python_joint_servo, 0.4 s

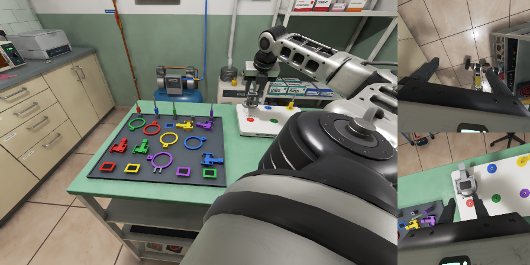R joints 99 112 -87 93 74 -85 39, 253 -685 1005, 18 -31 -93, -87 -50 0, 40. L joints -30 124 32 99 119 -83 25, 420 358 1069, 0 0 -100, 0 -100 0, 110. Torso joints 403. Base. Head -55 40. Camera 89 -70 1286, 44 -63 -64, -82 -57 0
right.servo_j([1.729, 1.959, -1.516, 1.615, 1.289, -1.487, 0.683])
right.gripper.move(0.040)
left.servo_j([-0.516, 2.168, 0.554, 1.720, 2.072, -1.455, 0.431])
left.gripper.move(0.110)
torso.move(0.403)
base.move(0.000, 0.000, 0.000)
head.move(-0.959, 0.695)

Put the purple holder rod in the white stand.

right.servo_j([1.684, 1.780, -1.520, 1.700, 1.310, -1.551, 0.941])
